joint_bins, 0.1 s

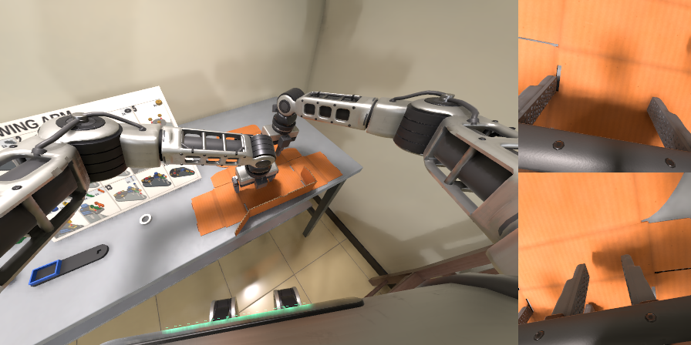R joints 75 26 -91 68 85 -68 25, 548 -119 42, 7 18 -98, 29 -94 -15, 40. L joints 78 2 -107 82 64 -75 103, 443 -39 17, 26 7 -96, 25 -97 0, 109. Torso joints 426. Base. Head -8 52. Camera 113 -11 493, 62 -9 -78, -14 -99 0

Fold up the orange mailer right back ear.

134 126 130 125 131 116 126 92 128 128 128 128 128 128 128 255 128 128 128 128 128 128
